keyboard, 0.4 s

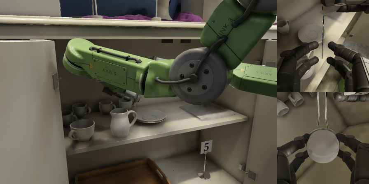R 42 118 756, -81 8 58, -51 -58 -64, 48, tips 19 -31 146, 18 32 146, -18 32 146, -18 -32 146. L -19 188 684, 51 57 64, 80 -5 -59, 18, tips 18 17 146, 18 -16 147, -18 -16 147, -18 16 147. Camera 363, 0 25 97, 100 0 0

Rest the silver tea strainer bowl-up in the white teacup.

R> x15 L> d11 f13 w16 i1 x5 thumb 0 -3 0 index 0 4 0 middle 0 4 0 ring 0 -4 0
